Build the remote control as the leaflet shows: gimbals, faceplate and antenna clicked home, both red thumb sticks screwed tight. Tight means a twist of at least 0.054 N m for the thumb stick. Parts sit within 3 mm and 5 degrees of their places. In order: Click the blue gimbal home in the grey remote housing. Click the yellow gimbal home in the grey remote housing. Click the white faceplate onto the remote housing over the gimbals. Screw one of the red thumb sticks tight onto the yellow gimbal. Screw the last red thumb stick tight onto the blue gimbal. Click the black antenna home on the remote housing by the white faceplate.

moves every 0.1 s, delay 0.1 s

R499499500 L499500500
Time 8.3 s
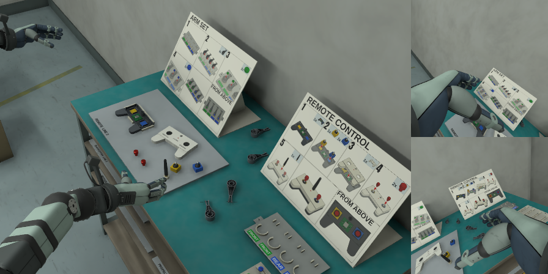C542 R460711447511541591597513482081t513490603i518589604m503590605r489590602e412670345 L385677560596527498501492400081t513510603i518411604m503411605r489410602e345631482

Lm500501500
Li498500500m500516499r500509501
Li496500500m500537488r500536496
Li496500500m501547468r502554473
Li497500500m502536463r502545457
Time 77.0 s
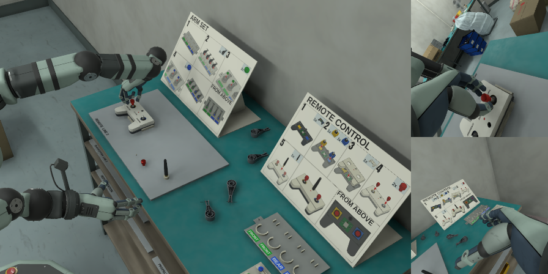C542 R448711434542541581585513449081t513490603i518589604m503590605r489590602e367670356 L432760593500600501598500522023t512479604i520443605m505443606r492466555e407697550

Li500501500m500501500
Lt500497500i500505500m500505500
L499500499499500499500t500496500i500505500m500505500
Li500506500m500506500
Lt500496501i500506500m500506500
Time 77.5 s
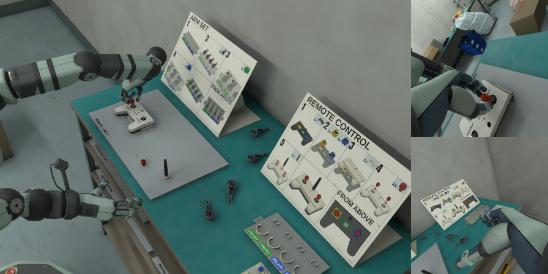C542 R448711435542541581585513449081t513490603i518589604m503590605r489590602e367670356 L432760593501600500598499522017t513476604i520447606m505447606r492466555e406697551

Li500506500m500506500
Lt500496500i500500499m500501499
Lt500496499i500499499
Lt500495498i499504498m500503498r500500499
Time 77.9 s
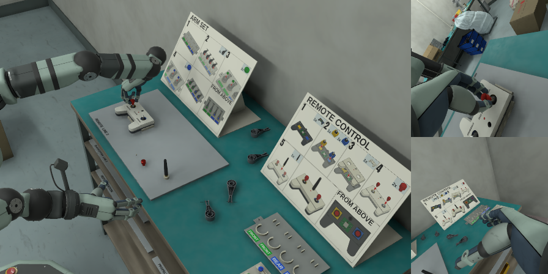C542 R448711435542541581585513449081t513490603i518589604m503590605r489590602e367670356 L432760593501600500598499522011t513474605i520449606m505450606r492466555e406697551

L499499499500506500500i499506499r500500498
L498499499500515500500m500505499
L498499499500527499500r500500498
L499499499500536499500i500504499
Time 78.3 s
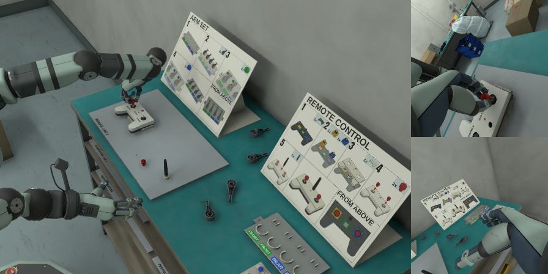C542 R448711435542541581585513449081t513490603i518589604m503590605r489590602e367670356 L431760593501600500600499508010t512473604i520451606m505451605r492466553e407692547

L499499499500542500500
L499500499500544500500
L499500499500544500500
L499499499500544499500
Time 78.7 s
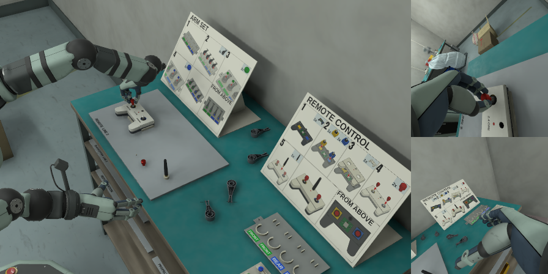C542 R448711435542541581585513449081t513490603i518589604m503590605r489590602e367670356 L431760593501600499586499450010t513473604i521451606m505452606r492466552e404676543

L499499499500544499500
L499500500500544499500
L499500500501543499500
L499500500500544499500
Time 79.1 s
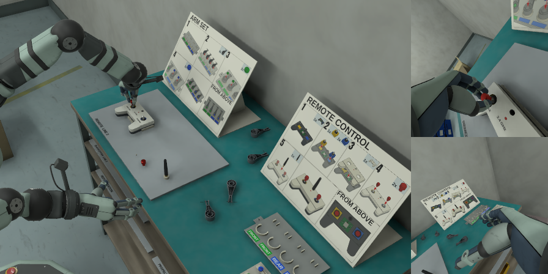C542 R448711435542541581585513449081t513490603i518589604m503590605r489590602e367670356 L431760593501600500539499408010t513473604i521451606m505452606r492466552e398663543

L499500500500544500500
L499500500500543500500
L499500500500543499500
L499500500499544499500
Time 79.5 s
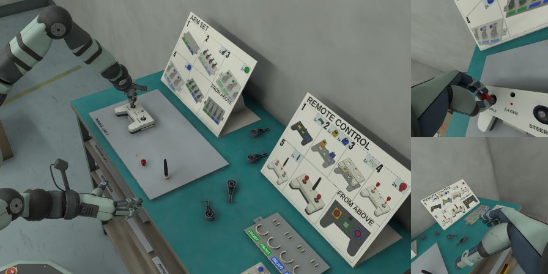C542 R448711435542541581585513449081t513490603i518589604m503590605r489590602e367670356 L431760593500600500477500403009t513473604i521451606m505451606r492466552e390655547

L498500500499544499500e477492526
L499500500500544499500
L499500499500544500500
L499500499500544500500
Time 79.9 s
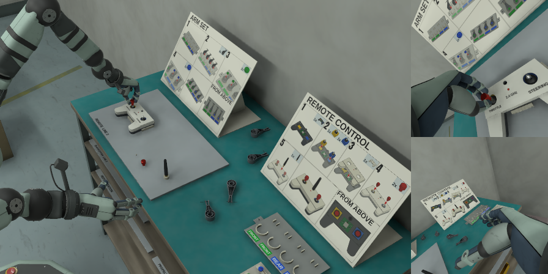C542 R448711435542541581585513449081t513490603i518589604m503590605r489590602e367670356 L431760593501600500424501435009t513473604i521451606m505452606r492466552e380653558

L499500500500544499500
L499500500500545499500
L499500500500545499500
L499500500500544500500
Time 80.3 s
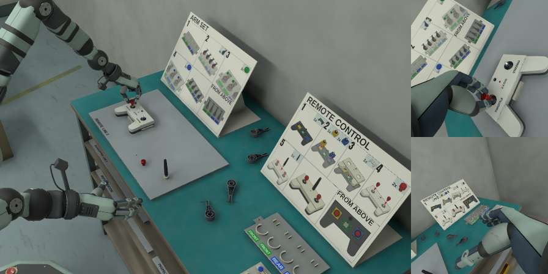C542 R448711435542541581585513449081t513490603i518589604m503590605r489590602e367670356 L431760594501600500400501494009t513473604i521451606m505452605r492466552e373658570

L499500500500544500500
L499500500500544499500
L499500500500543499500
L499500499500543500500
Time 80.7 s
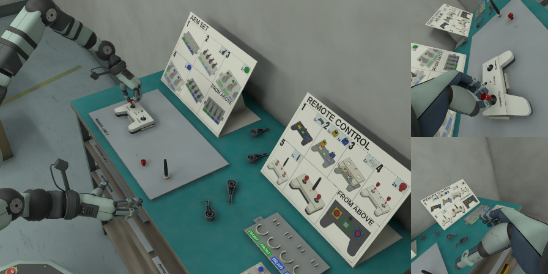C542 R448711435542541581585513449081t513490603i518589604m503590605r489590602e367670356 L431760594501600500416501555009t513473604i521451606m505452605r492466552e375669577

L499500499500544500500
L499500499500544500500
L499499500500543500500
L499499500500543500500
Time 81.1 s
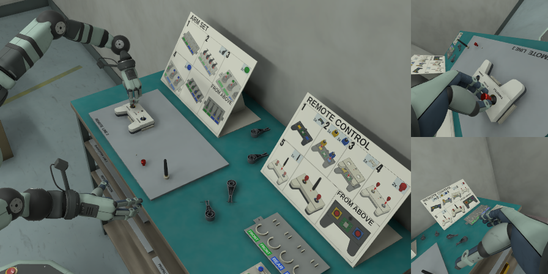C542 R448711435542541581585513449081t513490603i518589604m503590605r489590602e367670356 L431760593501600500466500594009t513474604i521451606m505452605r492466552e377686583

L499499501500543500500
L499499500500543500500
L499499499500537500500
L500500498500528500500
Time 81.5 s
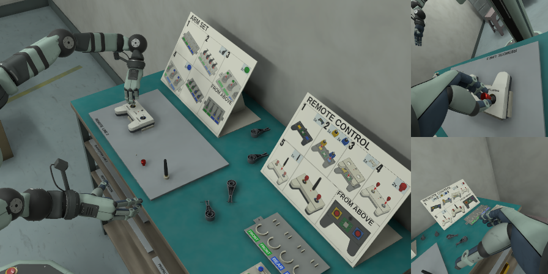C542 R448711434542541581585513449081t513490603i518589604m503590605r489590602e367670356 L431760594501600500527500596009t513473604i521450606m505451606r492466552e383698580

L500500498500516500500
hold
L499499499500501500500
hold
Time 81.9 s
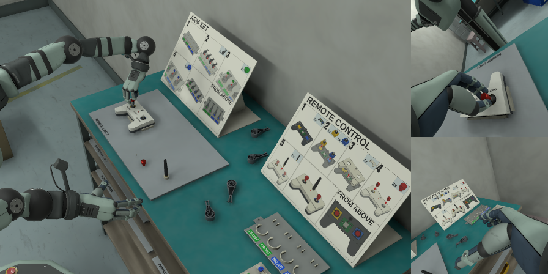C542 R448711435542541581585513449081t513490603i518589604m503590605r489590602e367670356 L431760593501600500546500589009t513473604i521450606m505451606r492466552e386700579

hold
L499500498500501501500m500502499r500499499
L499500498500503501500t500499500i499502500m500501500
L500499498501504500500t500501500i500499500m500499500r500501500
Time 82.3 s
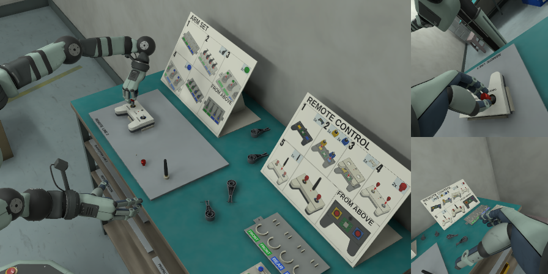C542 R448711435542541581585513449081t513490603i518589604m503590605r489590602e367670356 L431760593501600499548500588009t513473604i521451606m505451606r492466552e386700578

Lr500501501e503495498
L499499499500492500500t500501500i500499500m500499500
L498499499500479500500t500501500i500499500m500499500
L498499500500464500500t500502500i500498500m500498500e481481514
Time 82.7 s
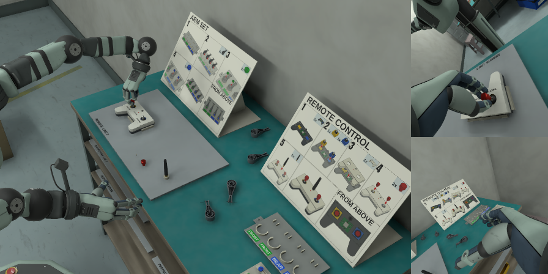C542 R448711435542541581585513449081t513490603i518589604m503590605r489590602e367670356 L431760593501600500543500590012t513474604i521449606m505449606r492466553e384697580

L498499499500453500500t500506500i500494499m500493499
L498499498500447500500t500505500m500492499r500500501
L499499497499447500500t500503500i499496499m500494499r500500502
L500499498499446500500i499498500m500498500r500500502
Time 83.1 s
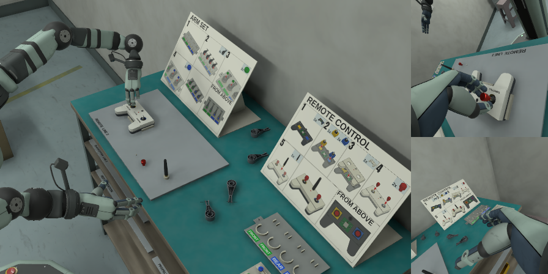C542 R448711435542541581585513449081t513490603i518589604m503590605r489590602e367670356 L431760593501600500477500597023t513479604i521444605m505443605r492466553e376683583

L499499500500446500500m500501500r500500502
L498499501501446500500
L498499500501446500500
L499500499500446501500
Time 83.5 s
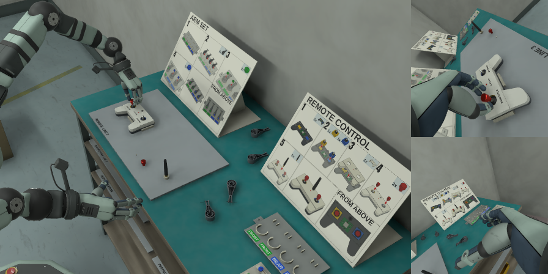C542 R448711435542541581585513449081t513490603i518589604m503590605r489590602e367670356 L431760594501600500414501552024t513479604i520442605m505442605r492466555e371665576

L499500499500447501500
L499500499501447500500
L500499499501446500500
L500499499501446501500
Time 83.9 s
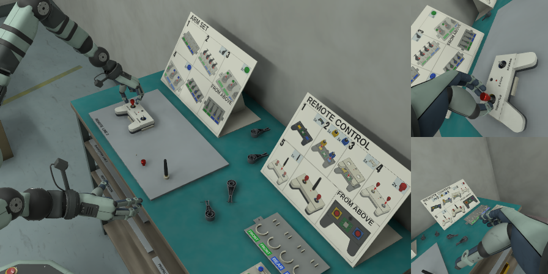C542 R448711435542541581585513449081t513490603i518589604m503590605r489590602e367670356 L431760594501600500403501477024t513479604i520442605m505443605r492466555e373655566

L500499500500446501500
L500499500500446500500
L500499500501445500500
L500499500501445500500
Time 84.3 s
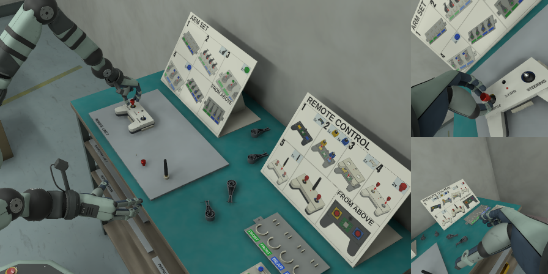C542 R448711435542541581585513449081t513490603i518589604m503590605r489590602e367670356 L431760593501600499447500415024t513479604i520442605m505443605r492466555e386654551

L499499500501445500500
L499499500501445500500
L499499500500445500500
L499500501500446500500
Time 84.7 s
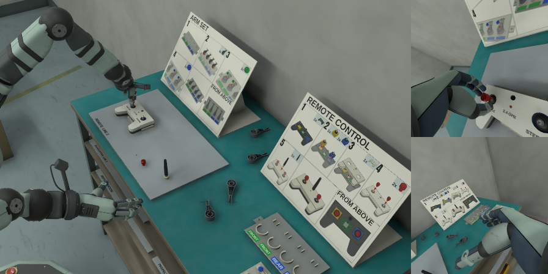C542 R448711434542541581585513449081t513490603i518589604m503590605r489590602e367670356 L432760593501600500523500403024t513479604i520442605m505443605r492466555e397663544

L499500501500446501500
L499500500500446501500
L499499500500446500500
L499499500500446500500
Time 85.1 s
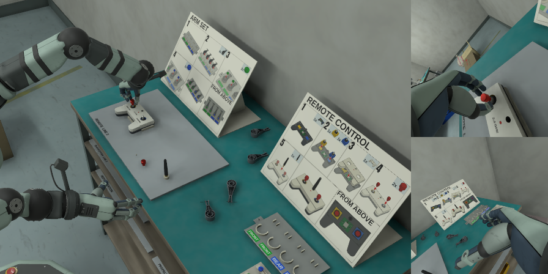C542 R448711435542541581585513449081t513490603i518589604m503590605r489590602e367670356 L431760593501600501586500448024t513479604i520442605m505443605r492466555e406682544

L500499499499449500500e507553511
L500499498499459499500
L498498499499470500500
L498498499500483500500
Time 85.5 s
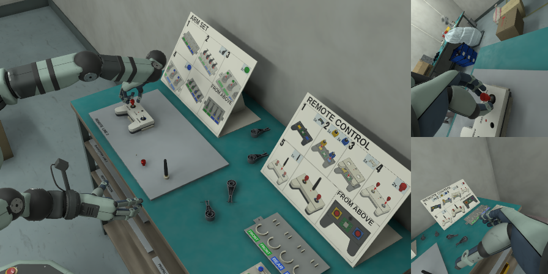C542 R448711435542541581585513449081t513490603i518589604m503590605r489590602e367670356 L432760593501600500599499513024t513479604i520442605m505443605r492466555e407697549

hold
hold
hold
Lt500499500i500502500m500501500e498496501
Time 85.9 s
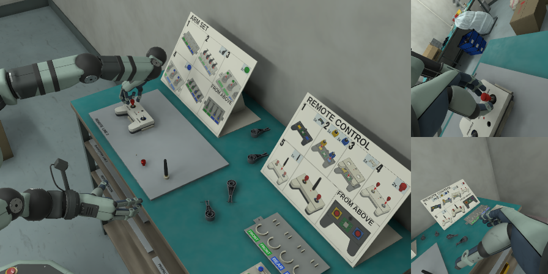C542 R448711435542541581585513449081t513490603i518589604m503590605r489590602e367670356 L432760593501600501598499522024t513479604i520442605m505443605r492466555e407698550

L498499500t500495500i500505500m500505500
hold
Li500505500m500505500
Lt500496500i500505500m500505500
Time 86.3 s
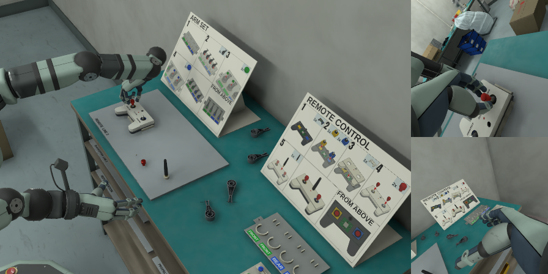C542 R448711435542541581585513449081t513490603i518589604m503590605r489590602e367670356 L432760593501600500598499522016t513475604i520447605m505447605r492466555e407697550

Li500505500m500505500
Lt500496500m500503500
L499499499500501500500t500499499i500502499m500501499
L499499499500509500500t500497499i499502499m500501499r500500499
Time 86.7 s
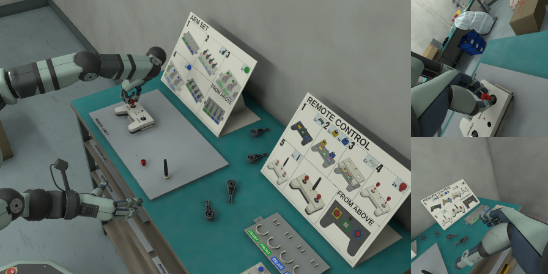C542 R448711435542541581585513449081t513490603i518589604m503590605r489590602e367670356 L431760593501600500598499522011t513473605i520450606m505450606r492466555e407697550

L499499499500518500500r500500498e503485489
L499499499500529500500
L498499499499539499500r500500498
L498499498500543500500
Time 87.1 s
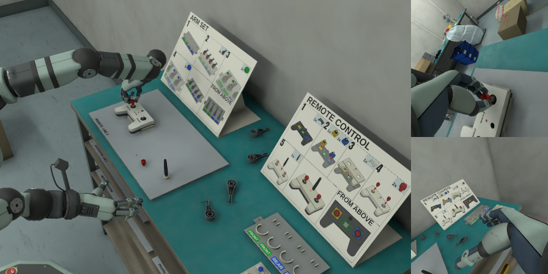C542 R448711435542541581585513449081t513490603i518589604m503590605r489590602e367670356 L432760593501600500600499490011t513473604i520449605m505450605r492466554e407686545

L498499499500544500500
L499500500500544500500
L499500500500544499500
L499500500500543499500r500499499
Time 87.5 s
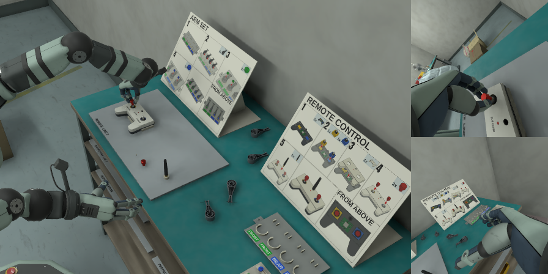C542 R448711435542541581585513449081t513490603i518589604m503590605r489590602e367670356 L431760593500600500574500432011t513473604i520449606m505450605r492466553e402671542

L499500500500543499500e487474493
L499500500500544500500
L499500500500543499500
L499500500500543499500
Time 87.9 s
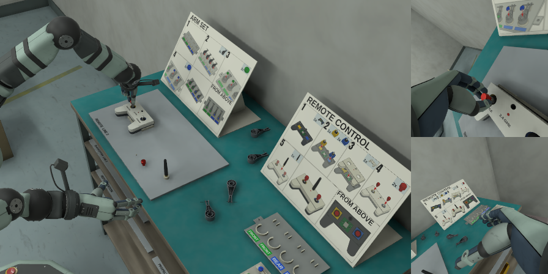C542 R448711434542541581585513449081t513490603i518589604m503590605r489590602e367670356 L431760593500600500519500402011t513473604i520449606m505450605r492465552e396660540

L498500501500544499500
L498500501500544499500
L499500500500543500500
L499501500500543500500
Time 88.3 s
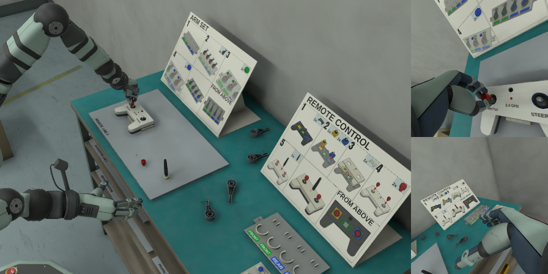C542 R448711435542541581585513449081t513490603i518589604m503590605r489590602e367670356 L431760593501600500457500410011t513473604i520449606m505450605r492465552e388654547

L499501500499544499500
L499500500499544499500
L499500500500544499500
L499500500500544500500
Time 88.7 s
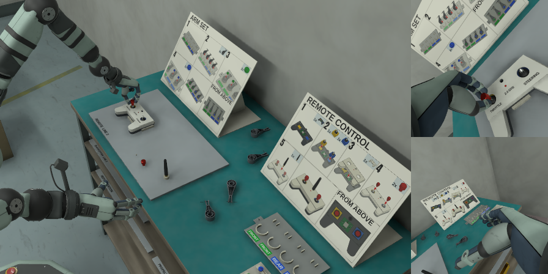C542 R448711435542541581585513449081t513490603i518589604m503590605r489590602e367670356 L431760593501600500412501452011t513473604i520449606m505450605r492465552e378654561

L499500500500545500500
L499500500500545499500
L499500500500545499500
L499499500500544499500e498525522
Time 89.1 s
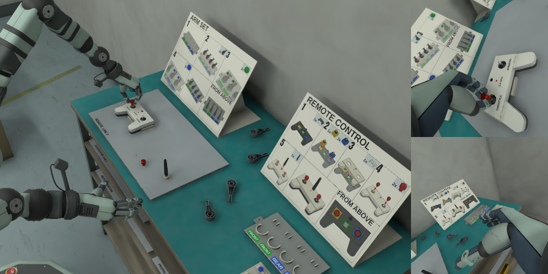C542 R448711435542541581585513449081t513490603i518589604m503590605r489590602e367670356 L431760593501600500401501514011t513473604i520449606m505450605r492465552e375661572

L499499499500544499500
L499499499500544499500
L499500499500544500500
L499500499500543500500
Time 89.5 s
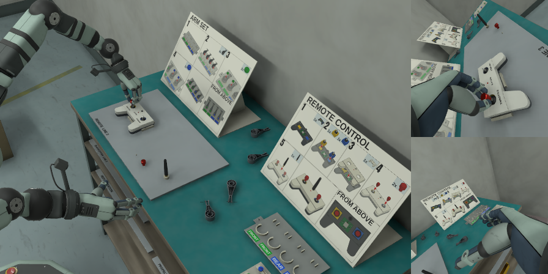C542 R448711435542541581585513449081t513490603i518589604m503590605r489590602e367670356 L431760593501600500430501571011t513473604i520449606m505450605r492465552e376674579

L499499499500543500500
L499499499500544500500
L499499500501543500500t498497499
L499498500501543500500
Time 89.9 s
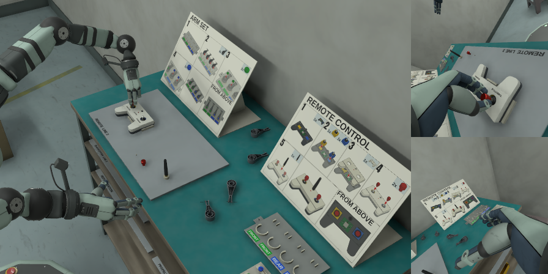C542 R448711435542541581585513449081t513490603i518589604m503590605r489590602e367670356 L431760593501600500486500599011t513473604i520450605m505450605r492465552e379692583

L499498499500542500500
L499498498499535500500
L499499498499525500500
L499499498500513500500
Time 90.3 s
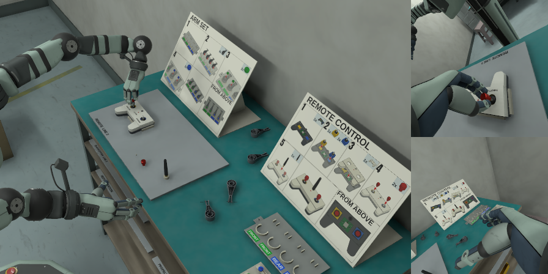C542 R448711435542541581585513449081t513490603i518589604m503590605r489590602e367670356 L431760593501600500539500592011t512473604i520449606m505450605r492465552e385700579

hold
hold
L499498499500502500500t501498500
L499498499500504500500t500499500i500501500m500501500
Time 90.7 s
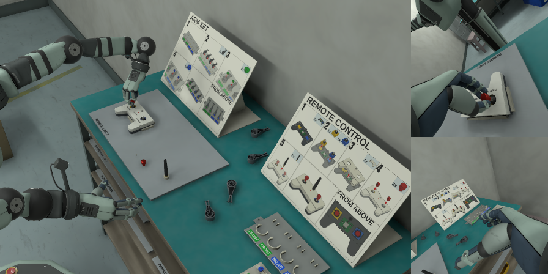C542 R448711435542541581585513449081t513490603i518589604m503590605r489590602e367670356 L431761593501600500546500589011t511473604i520449606m505450605r492465552e386700579

L499498499501505500500t500501500i500499500m500499500
Le503495497
L498499499500492500500t500501500i500499500m500498500
L498499499500479500500t500502500i500499500
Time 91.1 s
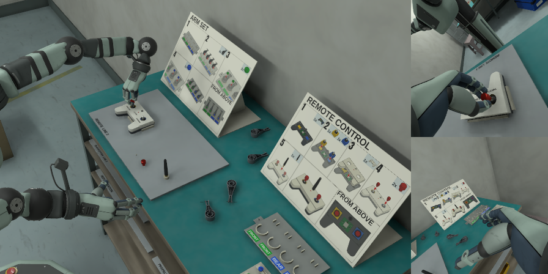C542 R448711435542541581585513449081t513490603i518589604m503590605r489590602e367670356 L432760593500600500550500587013t512474604i520448606m505449605r492465552e386698578

L498499500500464500500t500503500i500497500m500497500
L498499499500453499500t500504500i500495500m500495500
L498499498500447500500r500500502e478463508
L499499497499446500500t501502500r500501503
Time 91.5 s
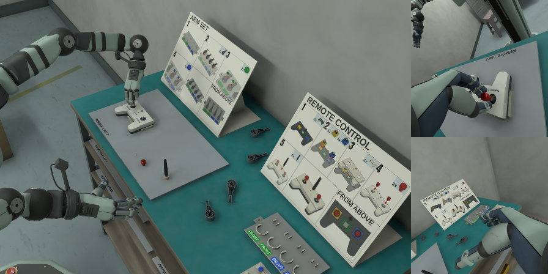C542 R448711435542541581585513449081t513490603i518589604m503590605r489590602e367670356 L431761593501600500496500600020t512477604i520444606m505445605r492465552e378688583

L499499498500446500500
L498499500500446500500
L498499501501446500500r500500501
L498500501501446500500
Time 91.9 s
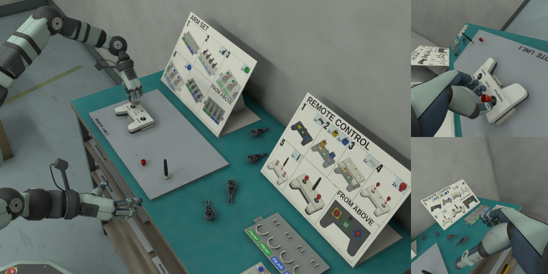C542 R448711435542541581585513449081t513490603i518589604m503590605r489590602e367670356 L431760593501600499426501568023t512478604i520443606m505443605r492466555e373669578

L499500500500446500500
L499500499500446501500
L499499499500447501500
L500499499501447501500
